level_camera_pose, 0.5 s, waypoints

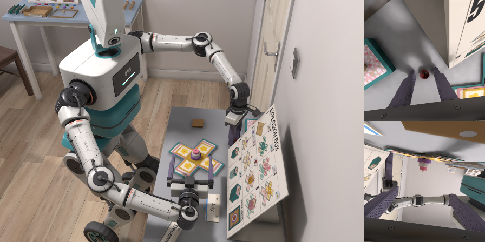R 29 946 886, 8 0 100, -100 0 8, 128. L 219 1031 1080, 0 100 0, -54 0 -84, 45. Base. Camera 1046, -1 65 76, 100 1 0
R507736471508500600400500508128 L555758520500600500446500416045 B500500500

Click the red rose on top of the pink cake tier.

L555758520500600500446500416014
